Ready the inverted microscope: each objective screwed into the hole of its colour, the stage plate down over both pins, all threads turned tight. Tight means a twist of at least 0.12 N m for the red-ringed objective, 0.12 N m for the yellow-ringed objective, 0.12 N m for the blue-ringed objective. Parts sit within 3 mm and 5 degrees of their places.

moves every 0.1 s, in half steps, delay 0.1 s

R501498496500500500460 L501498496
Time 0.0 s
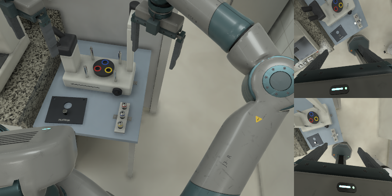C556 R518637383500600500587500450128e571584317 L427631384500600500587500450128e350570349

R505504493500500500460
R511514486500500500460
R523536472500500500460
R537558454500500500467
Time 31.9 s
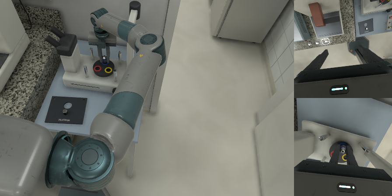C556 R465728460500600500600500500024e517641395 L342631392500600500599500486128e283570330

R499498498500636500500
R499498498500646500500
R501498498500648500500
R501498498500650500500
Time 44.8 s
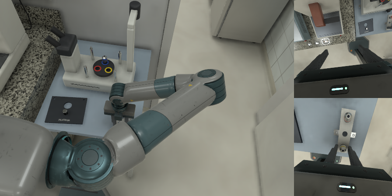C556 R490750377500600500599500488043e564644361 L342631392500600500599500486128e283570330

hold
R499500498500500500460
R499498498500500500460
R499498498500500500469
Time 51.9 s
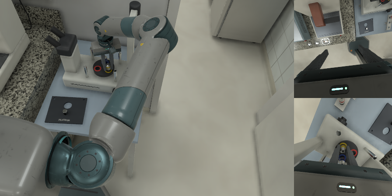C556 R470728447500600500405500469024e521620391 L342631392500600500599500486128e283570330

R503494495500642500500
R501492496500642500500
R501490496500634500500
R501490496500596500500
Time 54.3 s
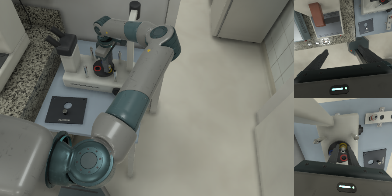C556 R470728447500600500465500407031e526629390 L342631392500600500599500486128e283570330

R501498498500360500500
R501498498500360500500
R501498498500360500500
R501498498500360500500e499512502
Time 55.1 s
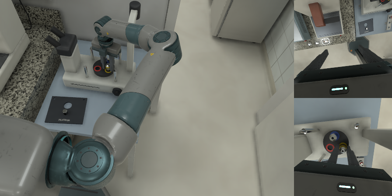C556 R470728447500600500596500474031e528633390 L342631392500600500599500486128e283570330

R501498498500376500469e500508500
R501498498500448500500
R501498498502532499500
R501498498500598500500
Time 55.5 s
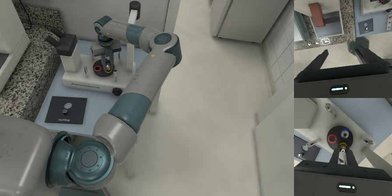C556 R470728447500600500593500537024e529635390 L342631392500600500599500486128e283570330

R501498498500628500500
R501498498500638500500e489488505
R501498498500640500500
R503498497500640500500
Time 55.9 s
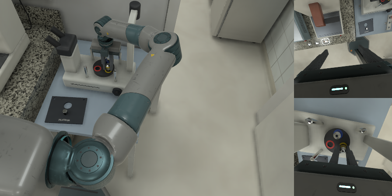C556 R470728447500600500598500480024e528634390 L342631392500600500599500486128e283570330

R503498497500640500500
R503498497500640500500
R503498497500640500500e492488502
R503498497500640500500
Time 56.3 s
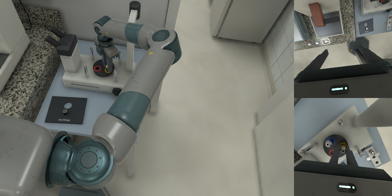C556 R470728447500600500563500423024e527631390 L342631392500600500599500486128e283570330

R503498497500640500500
R503498497500640500500
R503498497500640500500e490486503
R503498497500640500500
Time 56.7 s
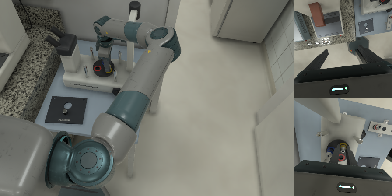C556 R470728447500600500481500402024e526629390 L342631392500600500599500486128e283570330

R503498497500640500500
R503498497500640500500e486482504
R503498495500640500500
R503498495500640500500
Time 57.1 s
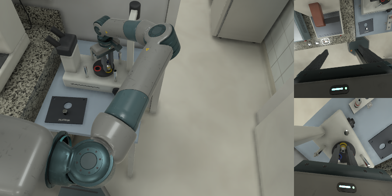C556 R470728447500600500423500436024e525626391 L342631392500600500599500486128e283570330

R503498495501640502500
R503498495501640502500e485482504
R503498495500638500500
R503498495500638500500
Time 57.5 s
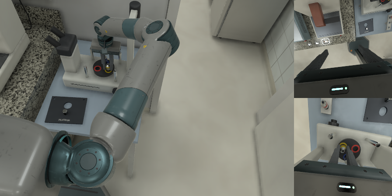C556 R470728447500600500402500519024e523623391 L342631392500600500599500486128e283570330

R501498496500624500510
R501498496500554500507e504514501
R501498498500470500500
R501500498500402500500
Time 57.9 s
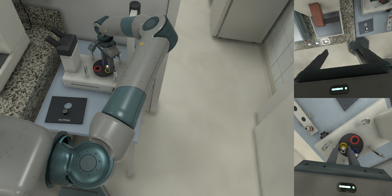C556 R470728447500600500435500576031e521620391 L342631392500600500599500486128e283570330

R504500499500372500500
R501500498500362500500
R501498498502360499500
R501498498500360500500e508516498
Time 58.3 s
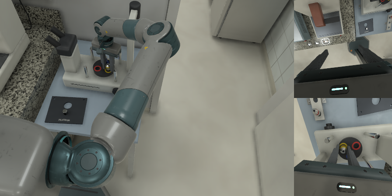C556 R471728447500600500403500526031e524625391 L342631392500600500599500486128e283570330

R501498498501360502500
R501498498500360500500
R501498498500360500500
R501498498500360500500
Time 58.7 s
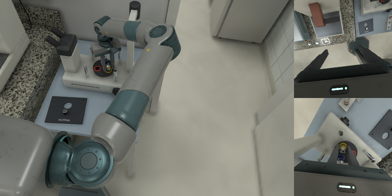C556 R470728447500600500409500459031e526628390 L342631392500600500599500486128e283570330

R501498498500360500500
R501498498500362500500e501516502
R501498498500362500500
R501498498500360500500
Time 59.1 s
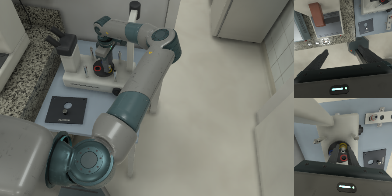C556 R470728447500600500474500403031e527631390 L342631392500600500599500486128e283570330

R501498498500360500500
R501500498500360500500e504514499
R501500498500360500500
R501498498500360500500
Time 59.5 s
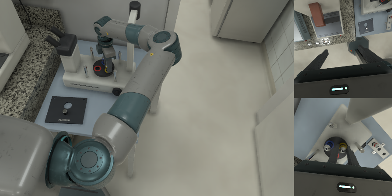C556 R470728447500600500550500413031e528633390 L342631392500600500599500486128e283570330

R501498498500360500500
R501498498500360500500e500508500
R501498498500360500500
R501498498500360500500
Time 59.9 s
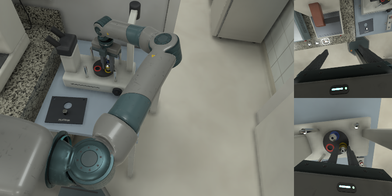C556 R470728447500600500596500474031e529635390 L342631392500600500599500486128e283570330

R501498498500368500500
R501498498500404500500
hold
R501498498502480499500
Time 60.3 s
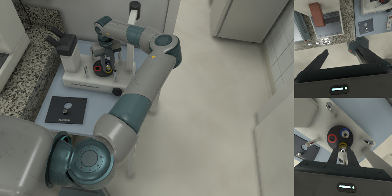C556 R470728447500600500592500539031e529636389 L342631392500600500599500486128e283570330

hold
hold
hold
R502498499500544500469
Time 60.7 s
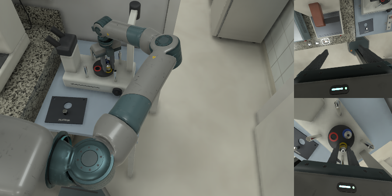C556 R470728447500600500585500552031e529636389 L342631392500600500599500486128e283570330

R500498500500588500500e491496504
R499498498500624500500
R502498499500636500500
R502498499500638500500e494490502
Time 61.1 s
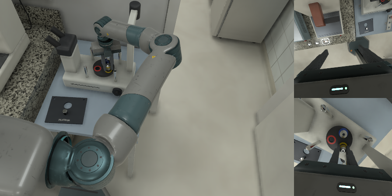C556 R470728447500600500598500519024e529636389 L342631391500600500599500486128e283570330

R502498499500640500500
R504498499500640500500
R504498499501640502500e496490501
R504498499501640502500
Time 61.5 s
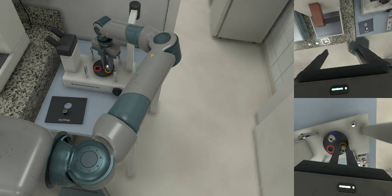C556 R470728447500600500583500444024e528634390 L342631392500600500599500486128e283570330

R504498499501640502500
R504498499501640502500
R504498499501640502500e494488502
R505498497501640502500
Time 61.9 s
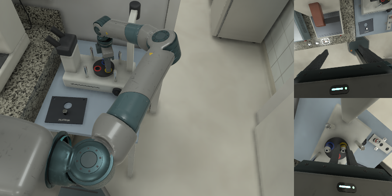C556 R470728447500600500520500402024e527632390 L342631392500600500599500486128e283570330

R505498497500640500500
R505498497500640500500
R505498497500640500500
R505498495500640500500e492486502
